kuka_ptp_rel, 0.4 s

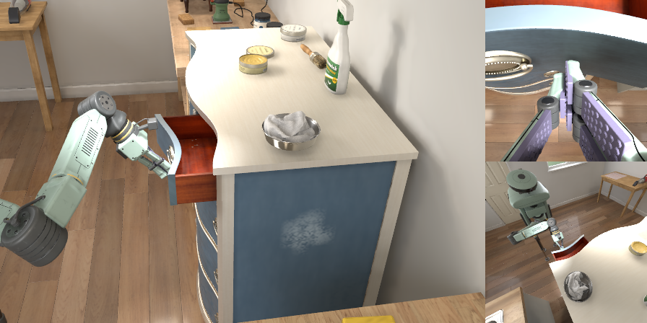R joints 56 103 -61 126 -98 94 71, 704 58 1019, 61 -1 -79, -1 -100 1, 0. Torso joints 591. Camera 719 -1046 1780, 15 82 -56, 99 -16 2

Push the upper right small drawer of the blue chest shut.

PTP_REL {A1 -4.49, A2 0.09, A3 -4.67, A4 -10.77, A5 -3.49, A6 -3.55, A7 -6.22}
GRIP(0.1)
